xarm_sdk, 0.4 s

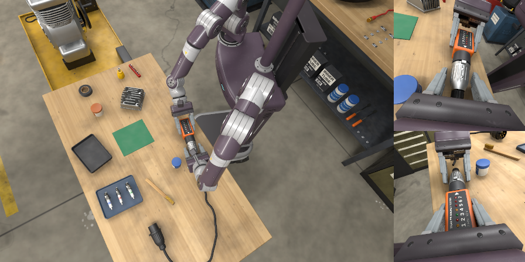R 341 225 28, -12 81 -57, 99 15 1, 56. L 328 323 24, 6 -81 -58, -99 -14 9, 57. Base. Camera 465 681 1060, -15 -39 -91, -98 18 9
right.set_servo_cartesian([341.3, 225.1, 27.9, 179.1, -55.2, 99.6])
right.set_gripper_position(505)
left.set_servo_cartesian([327.8, 322.6, 24.5, 170.7, -54.2, -74.4])
left.set_gripper_position(512)
base.move(0.0, 0.0, 0.0)

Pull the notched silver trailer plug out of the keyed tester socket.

right.set_servo_cartesian([341.1, 223.5, 27.0, 179.2, -54.9, 99.4])
right.set_gripper_position(416)
left.set_servo_cartesian([328.9, 308.0, 25.5, 170.7, -52.1, -74.4])
base.move(0.1, -0.1, 0.0)
